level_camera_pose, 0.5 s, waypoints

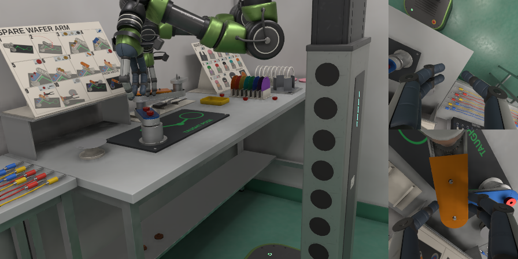R -183 252 1311, 0 100 0, 34 0 -94, 51, tips 0 -35 145, 12 34 146, -12 33 146. L -161 174 901, 0 100 1, -23 1 -97, 31, tips 0 25 145, 12 -24 146, -12 -24 146. Base. Camera 403, -2 30 95, 100 6 0
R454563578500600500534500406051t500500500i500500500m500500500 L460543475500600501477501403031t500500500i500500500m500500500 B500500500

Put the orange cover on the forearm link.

R454563578499600500534500406037t500511498i500492499m500491498 L460543475500600501476501403031m500499500 B500500499
